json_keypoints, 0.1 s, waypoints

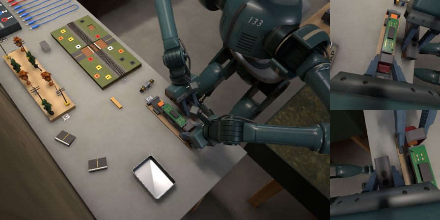R 382 120 19, -9 49 -87, 98 17 0, 34. L 444 198 41, 10 -56 -82, -98 -18 0, 34. Camera 745 473 789, -31 -44 -84, -85 53 4
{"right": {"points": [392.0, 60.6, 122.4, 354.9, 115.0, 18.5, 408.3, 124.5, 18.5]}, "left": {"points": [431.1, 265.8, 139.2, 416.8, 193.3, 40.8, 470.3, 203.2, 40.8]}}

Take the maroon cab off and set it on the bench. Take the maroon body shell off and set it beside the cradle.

{"right": {"points": [392.1, 61.6, 121.9, 359.1, 115.4, 17.2, 404.5, 123.6, 17.3]}, "left": {"points": [431.7, 265.8, 137.4, 420.9, 194.6, 38.7, 466.0, 202.3, 38.9]}}
